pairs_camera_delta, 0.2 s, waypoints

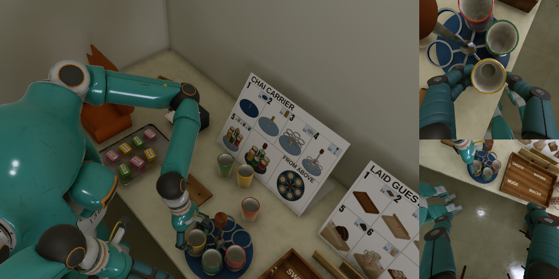R -145 266 803, 35 42 84, 85 23 -47, 126, tips 0 -75 146, 12 74 147, -12 74 147. L -40 289 1143, 25 74 63, -53 65 -55, 48, tips 0 33 145, 12 -32 147, -12 -32 147. Base. Camera 1894, 1 -65 -76

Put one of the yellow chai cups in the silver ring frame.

R: position x=+0 y=+0 z=+0 | L: position x=+0 y=+10 z=+12 rotation rx=-0.1 ry=+0.0 rz=-0.1 grip=-14 thumb thumb_x=+0 thumb_y=-11 thumb_z=-2 index index_x=+0 index_y=+9 index_z=-1 middle middle_x=+0 middle_y=+9 middle_z=-1 | base forward=+0 left=+0 turn_left=+0.0
